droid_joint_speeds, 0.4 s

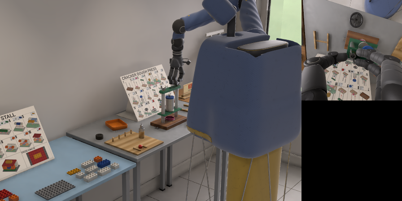R joints 124 44 -126 121 -69 15 53, 658 -260 979, -1 0 -100, -32 95 0, 20, tips 0 -22 159, 15 20 160, -15 21 160. Torso joints 650. Base. Camera -1339 1729 1815, 71 -63 -32, -66 -75 0

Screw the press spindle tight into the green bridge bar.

[0.10, -0.06, 0.08, 0.02, -0.05, 0.14, -0.24, 0.79, 0.000, -0.015, 0.000, 0.000, 0.018, 0.002, 0.000, 0.015, 0.000, -0.001, 0.000, 0.000, 0.000]
